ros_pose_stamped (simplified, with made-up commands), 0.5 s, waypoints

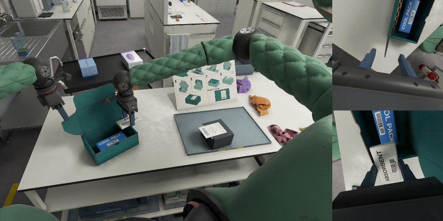R 781 102 132, 0 0 -100, 96 26 -1, 55. L 804 360 231, 4 -15 -99, -96 -27 0, 60. Base. Camera 43 235 774, 72 -31 -62, -39 -92 2
right_pose: {position: {x: 0.7810, y: 0.1015, z: 0.1321}, orientation: {x: -0.607, y: -0.794, z: 0.002, w: 0.001}}
right_gripper: {position: 0.0552}
left_pose: {position: {x: 0.8036, y: 0.3597, z: 0.2310}, orientation: {x: 0.794, y: -0.603, z: 0.061, w: 0.047}}
left_gripper: {position: 0.0596}
base: {forward: 0.0000, left: 0.0000, turn_left: 0.000}

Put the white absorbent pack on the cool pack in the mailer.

right_pose: {position: {x: 0.7698, y: 0.1999, z: 0.1193}, orientation: {x: -0.607, y: -0.794, z: 0.000, w: 0.001}}
right_gripper: {position: 0.0517}
left_pose: {position: {x: 0.8041, y: 0.3605, z: 0.2315}, orientation: {x: 0.794, y: -0.603, z: 0.062, w: 0.047}}
base: {forward: 0.0001, left: 0.0000, turn_left: 0.000}
